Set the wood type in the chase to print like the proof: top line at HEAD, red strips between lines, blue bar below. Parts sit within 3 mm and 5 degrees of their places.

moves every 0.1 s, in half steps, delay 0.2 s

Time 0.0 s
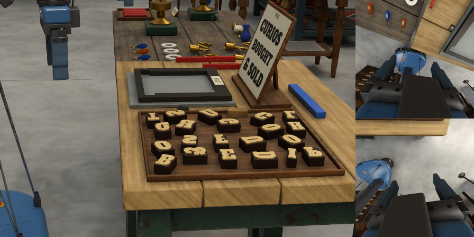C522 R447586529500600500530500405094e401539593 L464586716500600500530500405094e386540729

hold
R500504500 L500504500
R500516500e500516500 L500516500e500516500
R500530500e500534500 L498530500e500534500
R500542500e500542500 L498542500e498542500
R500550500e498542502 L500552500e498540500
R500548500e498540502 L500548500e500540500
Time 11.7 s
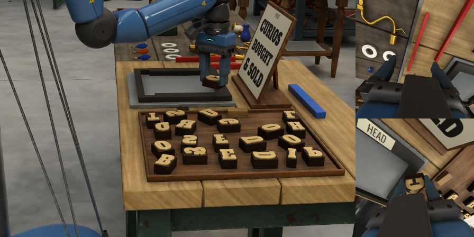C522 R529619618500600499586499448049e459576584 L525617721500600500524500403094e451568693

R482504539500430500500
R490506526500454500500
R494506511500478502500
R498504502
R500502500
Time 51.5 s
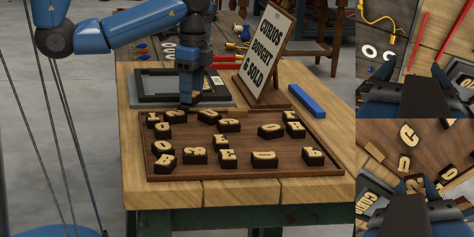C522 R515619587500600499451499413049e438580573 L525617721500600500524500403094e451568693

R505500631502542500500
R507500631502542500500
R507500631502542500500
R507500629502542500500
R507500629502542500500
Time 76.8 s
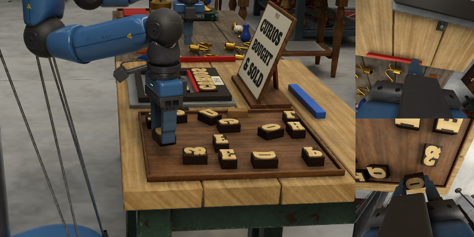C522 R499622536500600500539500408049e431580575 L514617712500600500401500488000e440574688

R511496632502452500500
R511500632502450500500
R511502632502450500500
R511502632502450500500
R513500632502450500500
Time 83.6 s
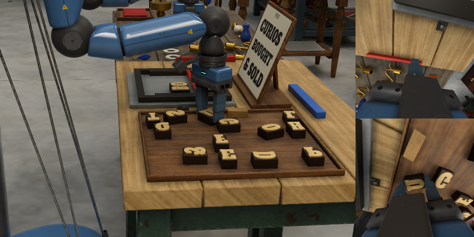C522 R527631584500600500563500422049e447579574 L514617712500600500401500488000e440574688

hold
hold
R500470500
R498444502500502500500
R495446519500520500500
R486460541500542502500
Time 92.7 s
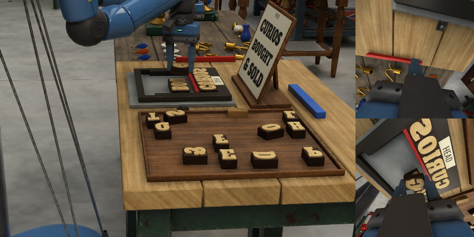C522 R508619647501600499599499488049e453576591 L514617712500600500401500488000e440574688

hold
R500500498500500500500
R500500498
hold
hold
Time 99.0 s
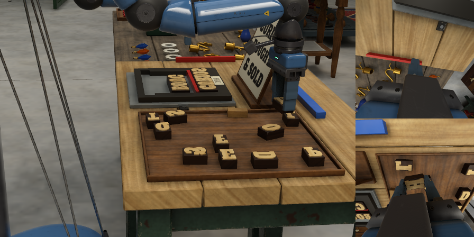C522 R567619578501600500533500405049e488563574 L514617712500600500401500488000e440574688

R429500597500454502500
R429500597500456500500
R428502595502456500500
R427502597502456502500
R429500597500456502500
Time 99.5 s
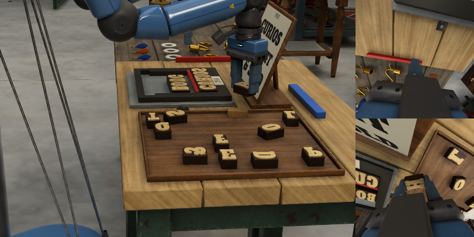C522 R547619605501600499569499428049e472572583 L514617712500600500401500488000e440574688

R429500597500454500500
R429500597500456500500
R428500595500456502500
R430500594502456502500
R431500596502456502500
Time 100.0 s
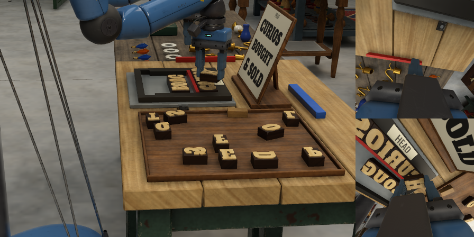C522 R527619632501600499593499464049e461575589 L514617712500600500401500488000e440574688

R431502596500456502500
R432502592500458500500
R447506572502468500500
R467510546502478502500
R485508521
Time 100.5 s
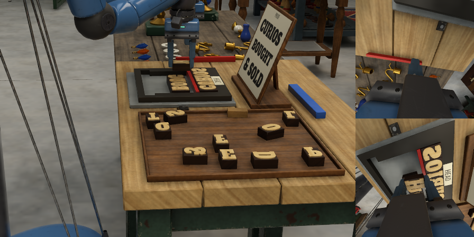C522 R507619657501600499600500504049e457574597 L514617712500600500401500488000e440574688

R497502507500498500500
R500500500
hold
hold
hold
R500520498
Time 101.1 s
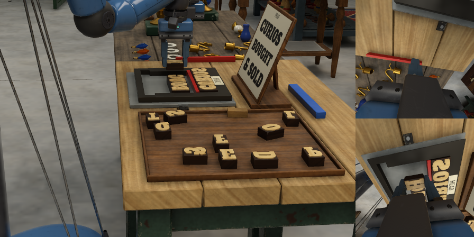C522 R504621662500600500599500511049e456573599 L514617712500600500401500488000e440574688

R500538498
R502536498
R502526498
R501516494
R499508492502500500510
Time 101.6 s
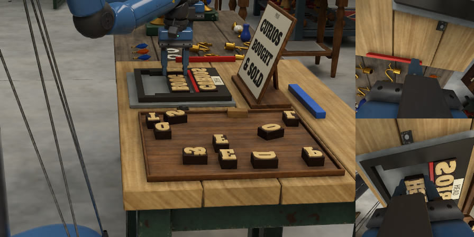C522 R504628661500600500599500511049e456574599 L514617712500600500401500488000e440574688

R499502496502500500505
hold
hold
R500500498
hold
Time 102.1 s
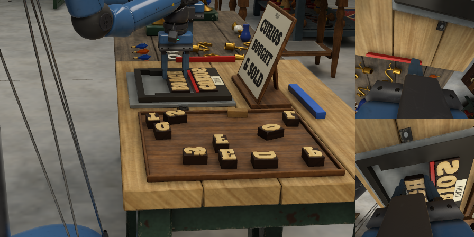C522 R505629660500600500599500511053e455574597 L514617712500600500401500488000e440574688

hold
hold
R500472500
R499448496500502500500
R495452472498514500500
R491468443498528500500
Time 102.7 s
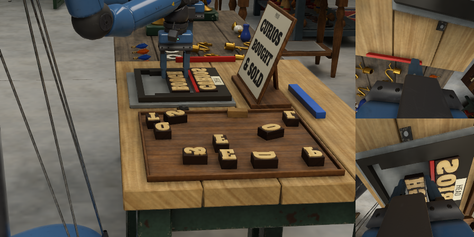C522 R505627660500600500599500511054e455574597 L514617712500600500401500488000e440574688

R487482409500546500500
R483492381500562500503
R481498371500568500500
R481500369500568500500
R481500371498566500500
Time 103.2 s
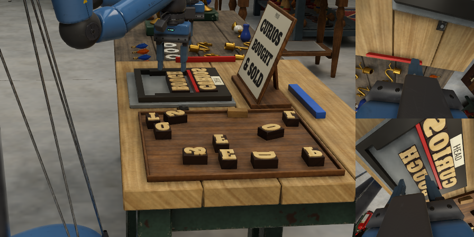C522 R502619641500600500597500477054e447578585 L514617712500600500401500488000e440574688

R479500374498568500500
R479502374498568500500
R481502371498568500500
R483504371498568500500
R482508375498564500503
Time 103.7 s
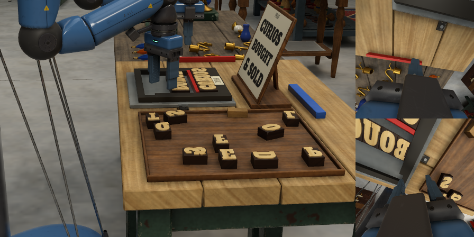C522 R497619606500600501563500423057e428579569 L514617712500600500401500488000e440574688

R486514403498550500500
R492518438498534500500
R497514470498516500500
R500508490
hold
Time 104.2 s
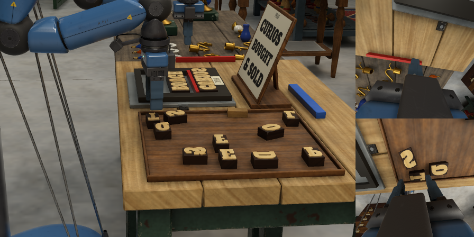C522 R493621577500600501517501401060e415577571 L514617712500600500401500488000e440574688

hold
hold
R496516501
R494534501
R496538501500502500500
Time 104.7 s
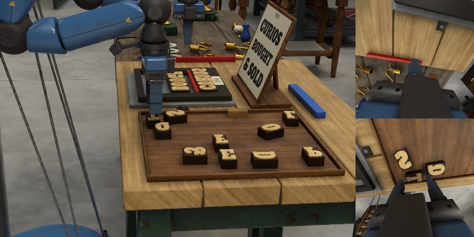C522 R493623576500600500515500401060e414577572 L514617712500600500401500488000e440574688

R500532500500502498482
R500526500
R500526500
hold
hold
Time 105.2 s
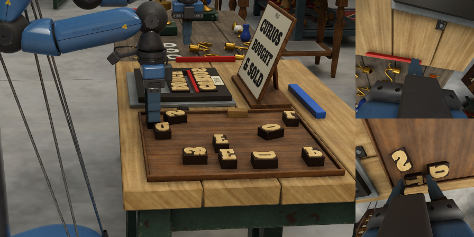C522 R492628576502600497514496401060e412577571 L513617713500600500401500488000e440574688

hold
hold
R500514498502500502500
R500514498500500502490
hold
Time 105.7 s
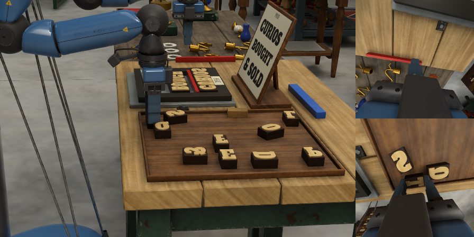C522 R492629576501600500515499401049e412577571 L514617712500600500401500488000e440574688

hold
R502502498500500500500
hold
hold
hold
R500500500
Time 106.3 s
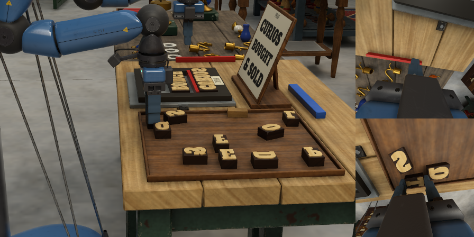C522 R492629576501600500515500401049e412577571 L514617712500600500401500488000e440574688

hold
hold
hold
hold
R500500500500500500510
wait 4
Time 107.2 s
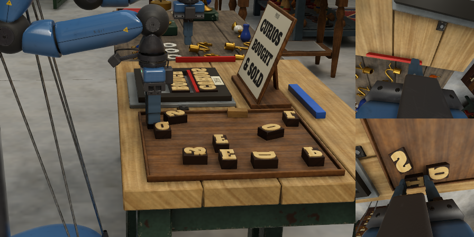C522 R492629576501600500515500401049e412577571 L514617712500600500401500488000e440574688

hold
R500492500
R498480500500500502500
R498474500
R500472500
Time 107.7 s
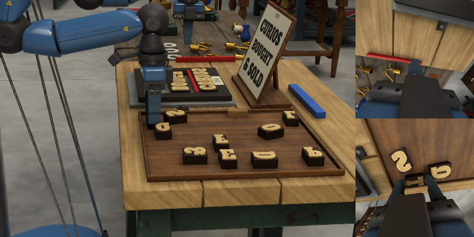C522 R492628576501600500515500401059e412577571 L514617712500600500401500488000e440574688

R500476498
R500488498
R500496500
hold
hold
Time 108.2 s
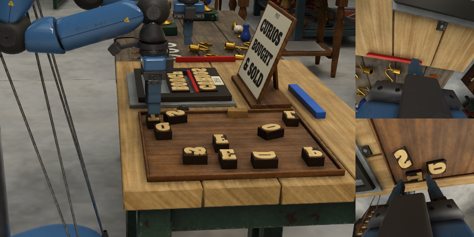C522 R492622576500600500515500401059e413577572 L514617712500600500401500488000e440574688

hold
R500518500
R502534502500502500500
R500538502
R500534500500500500483
R500520498
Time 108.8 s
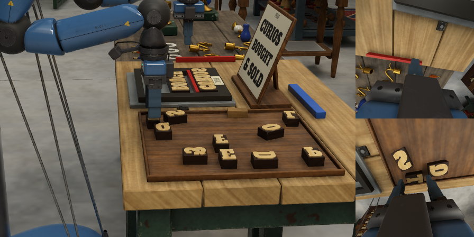C522 R492626576500600500514500401059e413577572 L514617712500600500401500488000e440574688

R500506500
hold
hold
hold
hold
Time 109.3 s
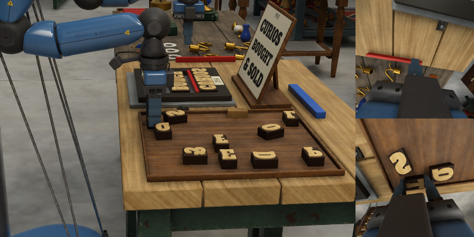C522 R492631576500600500514500401049e413577571 L514617712500600500401500488000e440574688

hold
R500470500500500500490
R501444504500498500500
R502446526500488500500
R507462554500476500500
R512478585500460500500
R514490609502448500500
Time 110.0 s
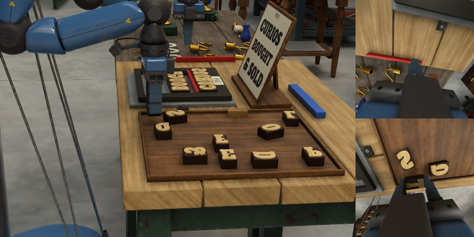C522 R493622579500600500518500402049e414577571 L514617712500600500401500488000e440574688

R515496619502442500500
R516500621502442502500
R516500623502442502500
R516500623502442500500
R514500623500442500500
